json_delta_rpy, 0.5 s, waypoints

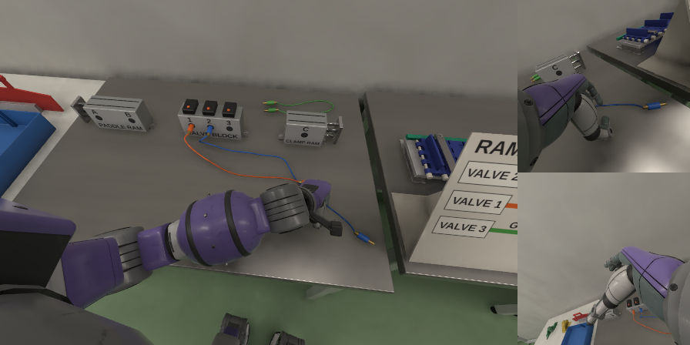R 355 102 574, 1 97 -23, 100 -2 0, 96, tips 15 -12 123, 21 106 124, 4 106 125, -13 107 122. L 367 -71 43, -3 -34 -94, -99 12 -2, 15, tips 17 -26 106, 17 -68 108, 7 -44 74, -10 -40 66. Base. Head 16 57. Camera 110 19 565, 52 15 -84, 28 -96 0

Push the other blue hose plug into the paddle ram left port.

{"right": {"position": {"x": 0.2, "y": -0.1, "z": -0.5}}, "left": {"position": {"x": -8.9, "y": -77.0, "z": -6.0}, "rotation": {"roll": -1.3, "pitch": 1.1, "yaw": -12.7}, "thumb": {"thumb_x": -0.3, "thumb_y": 0.3, "thumb_z": 0.4}, "index": {"index_x": 0.2, "index_y": -0.5, "index_z": 0.2}, "middle": {"middle_x": 0.0, "middle_y": 0.0, "middle_z": 0.1}, "ring": {"ring_x": -0.1, "ring_y": -0.6, "ring_z": -0.7}}, "base": {"forward": 0.0, "left": -0.3, "turn_left": 0.0}}
